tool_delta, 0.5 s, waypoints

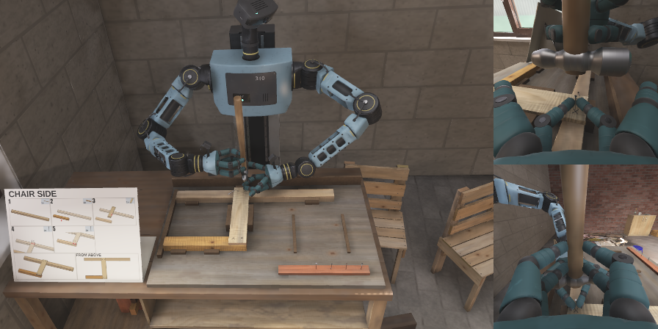R -69 889 1161, 100 -1 -1, -1 0 -100, 16, tips 19 -17 130, 19 16 130, -19 16 131, -19 -17 131. L -61 984 1162, -98 13 -15, -16 0 99, 112, tips 19 91 117, 19 -91 117, -19 -9 131, -19 8 131. Base. Camera 1083, -4 61 79, 100 6 0

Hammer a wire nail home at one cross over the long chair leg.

R494497501500500500485t500524488i498464477m498463476r498538477 L500500500500500500500t500500500i500501499m500501500r500499500 B500500500
